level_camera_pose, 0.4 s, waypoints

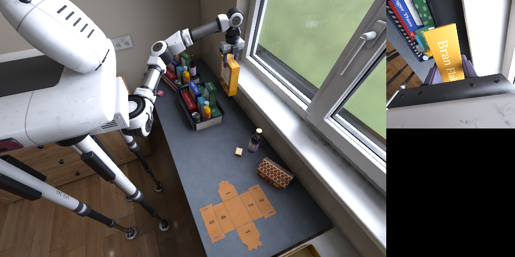R 167 542 864, 1 100 -1, 96 -1 28, 47. Base. Camera 921, -5 78 62, 100 6 0
R542635466501600499596499528047 B500500500

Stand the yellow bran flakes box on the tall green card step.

R517617493502600500594499533041
